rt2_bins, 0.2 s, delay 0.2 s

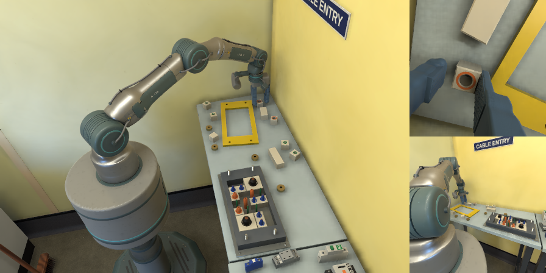R 750 173 28, 0 0 -100, -95 31 0, 41. Base. Camera 40 -889 973, 27 69 -67, 89 -45 -11

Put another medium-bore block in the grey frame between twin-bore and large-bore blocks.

0 128 128 128 128 128 128 252 128 128 128
